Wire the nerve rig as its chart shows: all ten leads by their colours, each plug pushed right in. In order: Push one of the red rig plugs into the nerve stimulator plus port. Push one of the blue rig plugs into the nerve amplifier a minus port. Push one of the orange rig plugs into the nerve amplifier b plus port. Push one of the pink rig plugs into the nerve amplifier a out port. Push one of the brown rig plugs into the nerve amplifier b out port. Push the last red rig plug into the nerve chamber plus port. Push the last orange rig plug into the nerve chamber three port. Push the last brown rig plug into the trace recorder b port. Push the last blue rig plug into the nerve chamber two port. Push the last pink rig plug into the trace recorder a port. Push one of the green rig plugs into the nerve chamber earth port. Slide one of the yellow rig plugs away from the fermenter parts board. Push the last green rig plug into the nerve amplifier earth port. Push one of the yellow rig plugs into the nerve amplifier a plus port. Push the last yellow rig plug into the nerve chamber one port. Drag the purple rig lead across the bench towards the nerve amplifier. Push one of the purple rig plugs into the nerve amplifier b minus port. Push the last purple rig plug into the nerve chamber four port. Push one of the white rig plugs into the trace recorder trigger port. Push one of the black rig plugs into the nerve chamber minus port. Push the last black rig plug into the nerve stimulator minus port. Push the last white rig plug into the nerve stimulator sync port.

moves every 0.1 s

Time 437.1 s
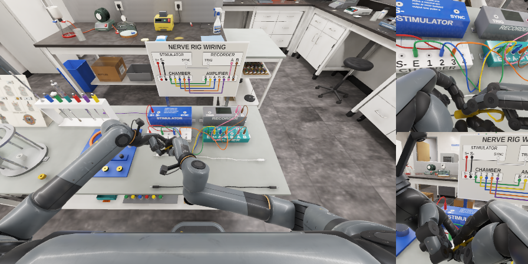C552 R468627327440575528508471595000t515542624i525560625m506555624r487541557e579616261 L464633328569560460498446416005t516469606i525440609m506455564r486457557e389598245 E500552

Rt504522491i499486495m500492496r500502499 Lt501506501i500496500m500501507r500502507
Lt501504501i500500501m500500506r500501506
Rt504522491
Lt501500500m500500503r500500502
L494495504t501499500
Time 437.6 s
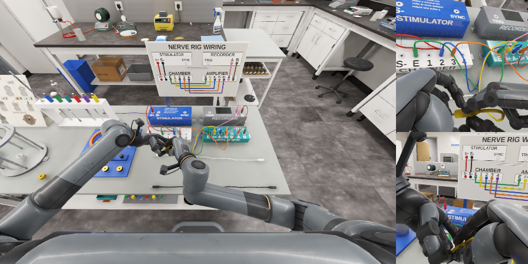C552 R468627327440575528508471595000t515542624i525561625m506555624r486543556e579616261 L464633328569560460498446416014t517477608i526436609m506457574r487460566e389598245 E500552

L487488508t501498500
L483485510t500497500
L482485510t499496500
L488490507
L496496503
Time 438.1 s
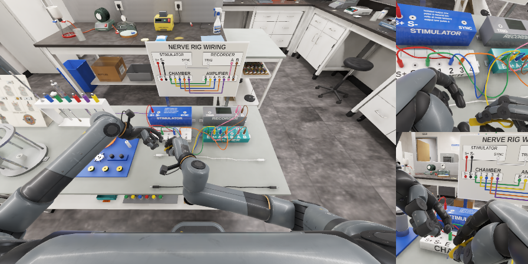C552 R468627327440575528508471595000t515542624i525561625m506555624r486543556e579616261 L457626332569560460498446416010t517472608i526436609m506457575r487460566e386595247 E500552

hold
hold
L494500500501500503500
R500500501 L486500501503499507500
R498500507500498497500 L478501501506498512500
